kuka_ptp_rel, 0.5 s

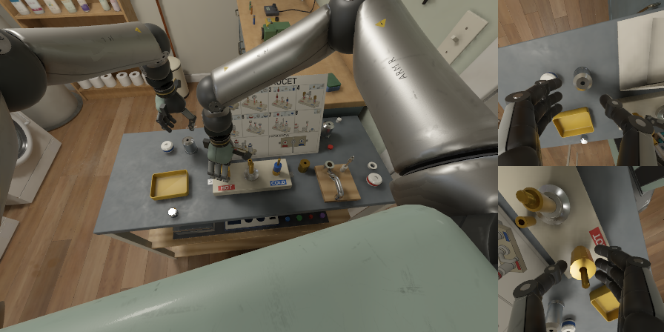R joints 104 11 -123 99 -56 12 30, 482 -34 84, -6 4 -100, -83 55 7, 43, tips 0 -31 145, 23 29 146, 0 30 147, -23 29 146. L joints 104 1 -131 56 -62 33 -148, 672 83 142, 1 0 -100, -44 -90 0, 58, tips 0 39 145, 23 -37 146, 0 -37 147, -23 -37 146. Torso joints 758. Base. Head -16 58. Camera 123 -19 670, 51 -15 -85, -27 -96 0

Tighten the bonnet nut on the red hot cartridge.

R: PTP_REL {A1 3.78, A2 -6.03, A3 -5.21, A4 -1.27, A5 3.04, A6 3.83, A7 -59.61}
R: GRIP(43.2)
L: PTP_REL {A1 0.06, A2 -0.06, A3 -0.03, A4 -0.09, A5 -0.06, A6 0.12, A7 -0.04}
SET_torso({t1 -0.9})
